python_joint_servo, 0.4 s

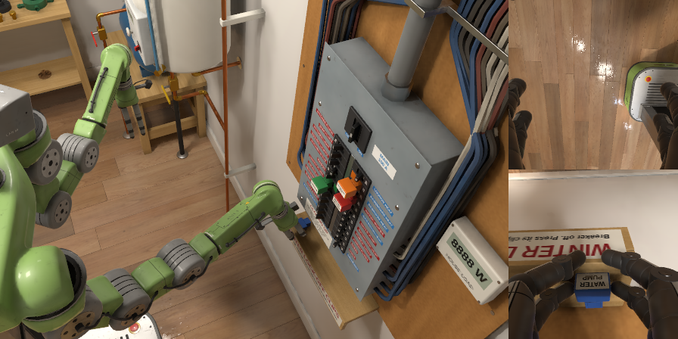R joints -20 36 24 34 147 84 88, 726 -7 843, 42 -1 -91, 2 100 0, 14, tips 18 -14 146, 18 16 146, -18 26 147, -18 -28 147. L joints 48 -10 95 33 74 -164 116, 367 519 986, 0 0 -100, 0 -100 0, 126, tips 18 74 147, 18 -74 147, -18 -74 147, -18 74 147. Torso joints 686. Base. Camera 239 -660 2154, 28 55 -79, 91 -42 3
right.servo_j([-0.342, 0.635, 0.414, 0.601, 2.558, 1.472, 1.528])
right.gripper.move(0.014)
right.move_thumb(0.018, -0.014, 0.146)
right.move_index(0.018, 0.016, 0.146)
right.move_middle(-0.018, 0.026, 0.147)
right.move_ring(-0.018, -0.028, 0.147)
left.servo_j([0.843, -0.172, 1.657, 0.575, 1.290, -2.855, 2.018])
left.gripper.move(0.126)
left.move_thumb(0.018, 0.074, 0.147)
left.move_index(0.018, -0.074, 0.147)
left.move_middle(-0.018, -0.074, 0.147)
left.move_ring(-0.018, 0.074, 0.147)
torso.move(0.686)
base.move(0.000, 0.000, 0.000)

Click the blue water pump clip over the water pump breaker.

right.gripper.move(0.002)
right.move_thumb(0.018, -0.008, 0.146)
right.move_index(0.018, 0.010, 0.146)
right.move_ring(-0.018, -0.028, 0.146)
